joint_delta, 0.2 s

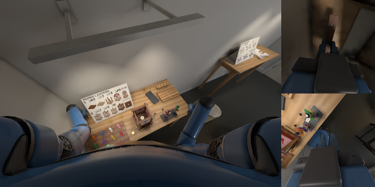R joints 31 -3 122 0 -114 -19, 369 -392 257, 9 -6 -99, -22 -98 4, 18. L joints 47 22 51 0 -72 -21, 398 551 41, 0 0 -100, 43 -91 0, 19. Torso joints 839. Base. Camera 100 1 965, 54 0 -84, 0 -100 0

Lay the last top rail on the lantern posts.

R499500500500500501500 L500485558500456500481 B500500500
